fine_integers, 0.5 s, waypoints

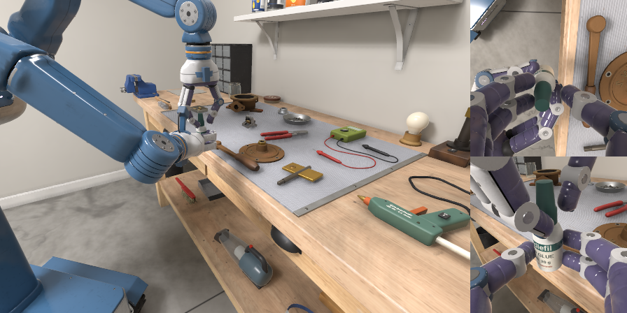R 655 157 79, 0 98 -20, 100 0 0, 21, tips 0 -19 145, 12 19 146, -12 19 146. L 660 166 125, -2 5 -100, 73 69 2, 24, tips 0 20 146, 12 -21 147, -12 -20 147. Camera 878 -405 305, -20 88 -43, 97 23 0
65544,15687,7871,-13603,-13513,-11058,2132,0,-1941,14515,1151,1892,14625,-1152,1910,14582,66012,16610,12460,-12274,-28538,-552,2362,0,2016,14552,1151,-2077,14651,-1151,-2036,14675

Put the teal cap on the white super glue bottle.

65437,15612,7907,-13599,-13511,-11062,667,0,-475,13884,1151,648,14200,-1152,848,14249,65762,16758,12460,-601,-31245,-676,2244,0,2066,14553,1151,-1881,14700,-1152,-1956,14676
